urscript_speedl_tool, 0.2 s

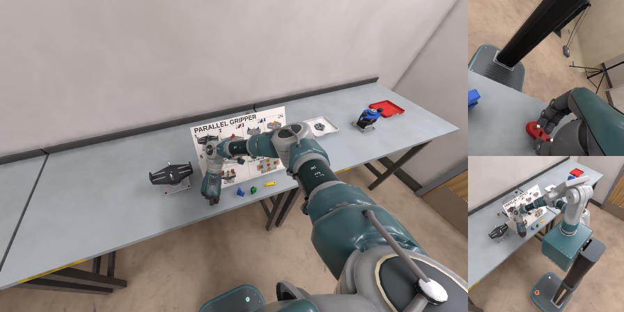R -89 699 356, -18 98 0, -1 0 -100, 13, tips 15 31 124, 23 60 125, 7 58 126, -10 41 57, -22 41 52. Base. Camera 1515, 0 76 65, 100 0 0

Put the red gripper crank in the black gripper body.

speedl(in_tool([-0.031, 0.070, -0.144, -0.10, 0.00, -0.49]), a=5)
rq_move(255)
set_thumb([0.000, 0.000, 0.000])
set_index([0.000, 0.000, 0.000])
set_middle([0.000, 0.000, 0.000])
set_ring([0.000, 0.000, 0.000])
set_little([0.000, 0.000, 0.000])
set_base([0.000, 0.000, 0.00])
